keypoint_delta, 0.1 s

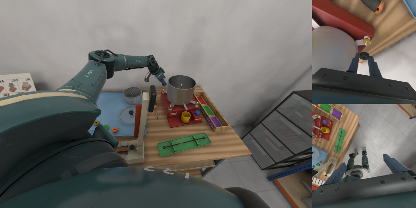R 365 36 58, 0 100 0, 77 0 -63, 110. L 58 411 677, 48 85 23, -43 0 90, 27. Base. Head 39 43. Camera 1423, 0 68 73, 100 0 0

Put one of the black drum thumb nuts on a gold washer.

R500500500 L502508501509500479487500528 E500500
